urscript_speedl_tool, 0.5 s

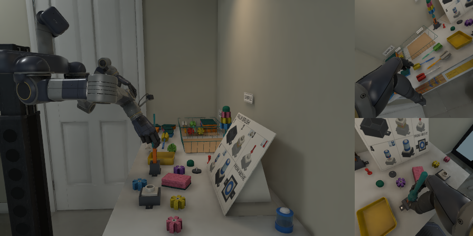R -110 305 1100, 22 90 38, 55 21 -81, 21, tips 14 29 124, 24 64 125, 6 66 125, -10 42 56, -22 42 51. L -325 134 1551, 0 100 0, -100 0 -3, 96, tips 15 12 123, 21 -106 124, 4 -106 125, -13 -107 122, -28 -104 102. Base. Camera 1204, 0 17 99, 100 2 0

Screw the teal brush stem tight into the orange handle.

speedl(in_tool([0.002, 0.002, 0.002, 0.50, -0.28, -1.14]), a=5) # right
rq_move(152) # right
set_thumb([0.000, -0.026, 0.001]) # right
set_index([0.000, 0.019, 0.001]) # right
set_middle([0.000, 0.021, 0.000]) # right
set_ring([0.001, -0.005, 0.005]) # right
set_little([0.001, -0.004, 0.006]) # right
speedl(in_tool([0.000, 0.000, 0.000, 0.00, 0.00, 0.00]), a=5) # left
rq_move(0) # left
set_thumb([0.000, 0.000, 0.000]) # left
set_index([0.000, 0.000, 0.000]) # left
set_middle([0.000, 0.000, 0.000]) # left
set_ring([0.000, 0.000, 0.000]) # left
set_little([0.000, 0.000, 0.000]) # left
set_base([0.000, 0.000, 0.000])
